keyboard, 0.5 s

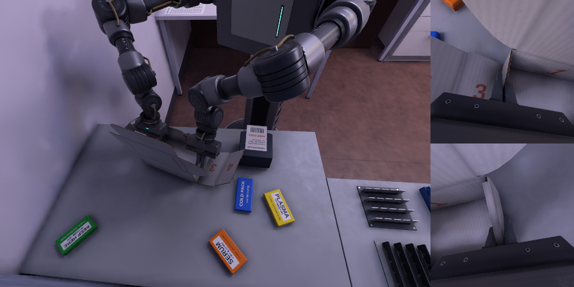R -279 676 456, -14 94 -30, -92 0 40, 10. L -88 665 346, -21 84 -50, -92 0 39, 2. Base. Camera 701, -4 82 57, 100 5 0

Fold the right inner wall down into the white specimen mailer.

R> a1 r1 x10 L> a1 r5 w1 i2 l1 z18
